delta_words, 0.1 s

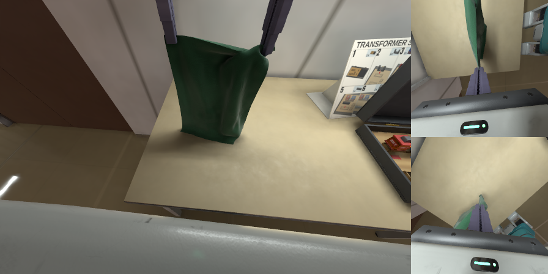R 146 143 367, 1 100 0, 46 -1 -89, 3. L -81 126 383, 3 100 -1, -6 -1 -100, 2. Base. Head 6 54. Camera 1267, 0 81 58, 100 0 0

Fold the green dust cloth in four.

R right 20 up 21 away 2 ccw 2 close 1 L right 15 up 16 away 2 tipaway 0 close 2 B500500500
